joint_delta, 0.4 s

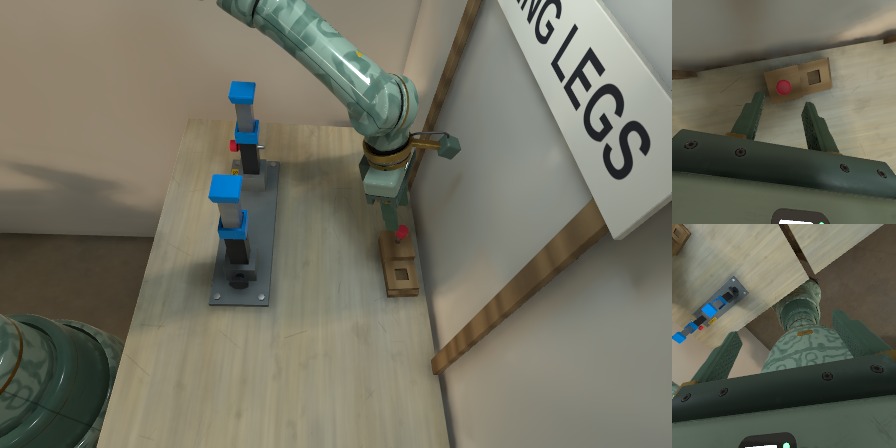R joints 134 6 -91 89 -89 115 -134, 347 37 546, 0 0 -100, 0 -100 0, 110. L joints 58 60 -72 75 88 -64 34, 532 464 122, 31 1 -95, 1 -100 -1, 46. Torso joints 389. Base. Camera 540 40 654, -14 55 -82, 93 37 9

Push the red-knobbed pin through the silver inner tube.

R500500500499500500499500 L495474502458498514477500 B500500500
